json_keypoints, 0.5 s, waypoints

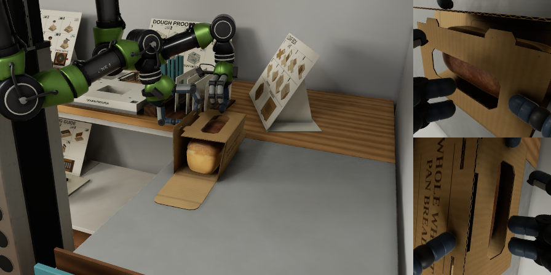R 371 152 137, 71 27 -65, 60 23 76, 46, tips 0 -32 129, 12 31 130, -12 31 131. L 423 234 141, 12 -64 -76, -2 77 -64, 47, tips 0 32 130, 12 -31 131, -12 -31 130. Base. Camera 797 -861 548, -32 86 -40, 93 36 2
{"right": {"points": [285.8, 119.3, 214.9, 351.5, 144.3, 112.2, 391.3, 159.8, 162.7], "thumb": [0.0, -32.5, 129.4], "index": [11.5, 30.7, 130.3], "middle": [-11.5, 30.8, 130.7]}, "left": {"points": [407.8, 310.5, 232.5, 421.9, 259.6, 119.8, 423.4, 208.7, 162.6], "thumb": [0.0, 32.3, 129.6], "index": [11.5, -31.3, 130.8], "middle": [-11.5, -31.3, 130.2]}, "base": [0.0, 0.0, 0.000]}

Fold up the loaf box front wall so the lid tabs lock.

{"right": {"points": [287.9, 119.6, 214.9, 353.9, 144.7, 112.5, 393.3, 160.0, 162.6], "thumb": [0.0, -31.7, 129.3], "index": [11.5, 31.0, 130.3], "middle": [-11.5, 31.5, 130.9]}, "left": {"points": [394.9, 310.0, 234.3, 409.7, 259.3, 121.6, 412.2, 208.4, 164.4], "thumb": [0.0, 33.0, 129.2], "index": [11.5, -31.2, 130.9], "middle": [-11.5, -31.4, 130.1]}, "base": [-0.1, 0.0, 0.000]}
